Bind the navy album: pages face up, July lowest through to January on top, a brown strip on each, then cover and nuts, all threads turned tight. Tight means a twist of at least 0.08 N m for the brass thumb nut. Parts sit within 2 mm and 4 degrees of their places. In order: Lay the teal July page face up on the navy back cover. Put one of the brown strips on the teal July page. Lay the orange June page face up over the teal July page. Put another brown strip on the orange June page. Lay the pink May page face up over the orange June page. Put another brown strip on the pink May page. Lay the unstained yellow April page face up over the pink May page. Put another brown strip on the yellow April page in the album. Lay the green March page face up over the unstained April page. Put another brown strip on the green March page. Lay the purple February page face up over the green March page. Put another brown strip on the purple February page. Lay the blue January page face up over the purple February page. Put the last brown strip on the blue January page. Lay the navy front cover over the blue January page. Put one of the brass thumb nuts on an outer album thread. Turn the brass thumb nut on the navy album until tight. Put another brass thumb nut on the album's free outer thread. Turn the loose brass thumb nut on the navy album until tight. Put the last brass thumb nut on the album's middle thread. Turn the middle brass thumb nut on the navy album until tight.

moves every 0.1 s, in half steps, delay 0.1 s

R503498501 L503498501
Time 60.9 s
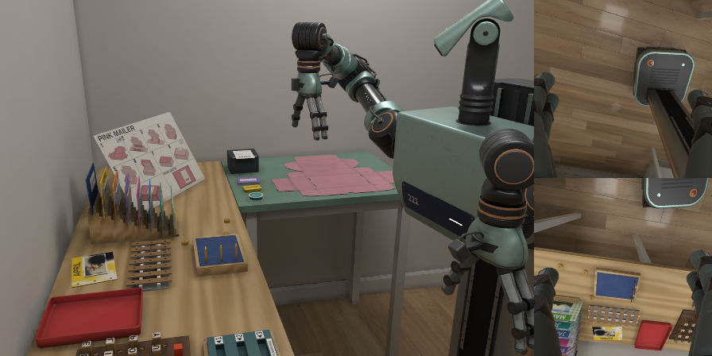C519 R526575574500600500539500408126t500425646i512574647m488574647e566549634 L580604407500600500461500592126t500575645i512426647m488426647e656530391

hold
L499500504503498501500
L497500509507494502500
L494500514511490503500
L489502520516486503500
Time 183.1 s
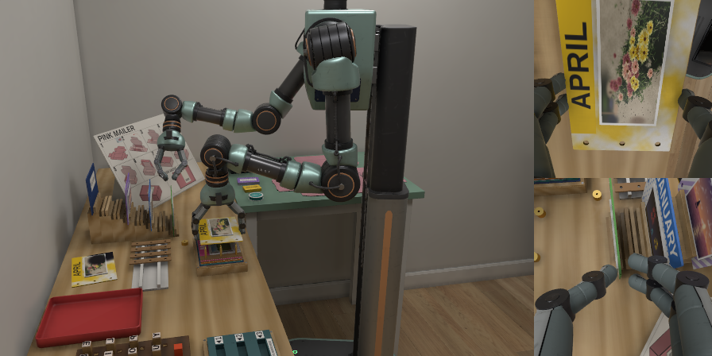C519 R422627628501582442401493487010t500486645i512513647m488513647e500587658 L467642556498599512598499518105t500563646i512440647m488441647e546600545

R501498497
hold
R502498499
hold
L500500500
L500504500502498499500
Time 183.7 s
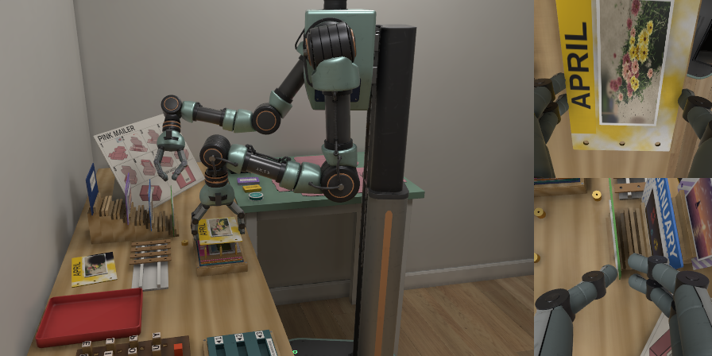C519 R422627628501582442401493487010t500486645i512513647m488513647e500587658 L467642556498599512598499518105t500563646i512440647m488441647e545600544

L499508498
L502508499
L502508499
L503508501
L502506499
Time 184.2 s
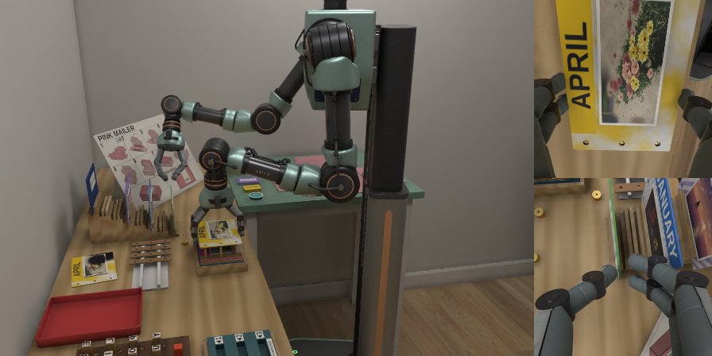C519 R422627628501582442401493487010t500486645i512513647m488513647e500587658 L466644556499599513598499518105t500563646i512440647m488441647e545601543

hold
hold
hold
L502502499
L502508499
L502516499
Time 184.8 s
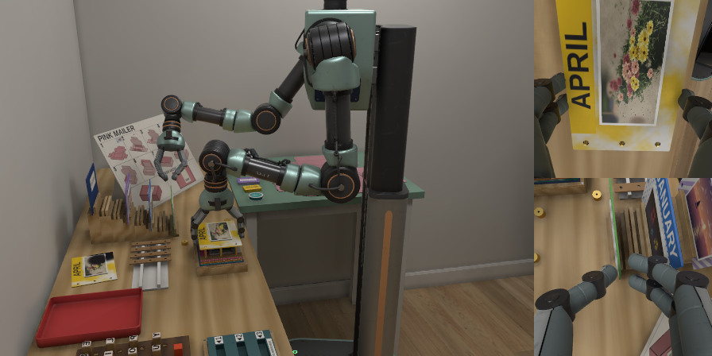C519 R422627628501582442401493487010t500486645i512513647m488513647e500587658 L466645556499599513598499518105t500563646i512440647m488441647e546600543

L502522499
L502524499
L504524501
L503514501501500502500
hold
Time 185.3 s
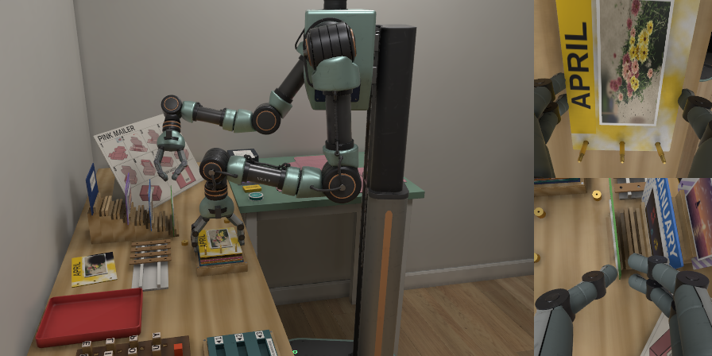C519 R422627628501582442401493487010t500486645i512513647m488513647e500587658 L466650556499599513598499518105t500563646i512440647m488441647e546600543

hold
hold
Lt500496501i500504501m500503501
Lt500501500i500501500m500501500
Lt500502500i500498500m500499500
Lt500503500i500497500m500497500
